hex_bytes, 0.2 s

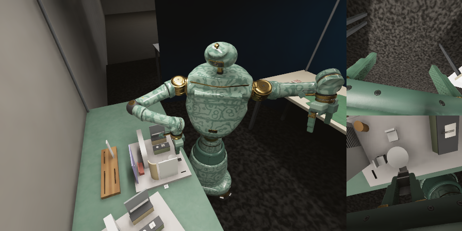R -13 798 676, 0 100 0, -29 0 96, 21. L 640 541 580, 11 97 -23, 91 -1 42, 110. Base. Camera 908, -3 62 79, 100 5 0

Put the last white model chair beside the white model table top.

79F7D59678057FD7CDFFF800800800800800800000800800800
